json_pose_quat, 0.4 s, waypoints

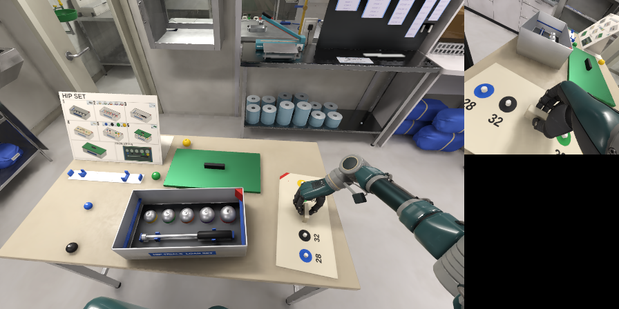R 516 -105 40, -24 -5 -97, -22 97 0, 15, tips 16 31 124, 21 62 125, 4 59 125, -13 58 122, -28 59 109. Base. Camera 128 25 693, 62 24 -74, 36 -93 0
{"arm": {"position": [0.516, -0.105, 0.040], "rotation": [0.125, 0.112, -0.986, 0.012], "gripper": 0.015, "thumb": [0.016, 0.031, 0.124], "index": [0.021, 0.062, 0.125], "middle": [0.004, 0.059, 0.125], "ring": [-0.013, 0.058, 0.122], "little": [-0.028, 0.059, 0.109]}, "base": [0.000, 0.000, 0.000]}

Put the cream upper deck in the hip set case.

{"arm": {"position": [0.516, -0.105, 0.039], "gripper": 0.009, "thumb": [0.015, 0.037, 0.122], "index": [0.021, 0.058, 0.124], "middle": [0.004, 0.057, 0.125], "ring": [-0.013, 0.059, 0.121], "little": [-0.028, 0.056, 0.109]}}
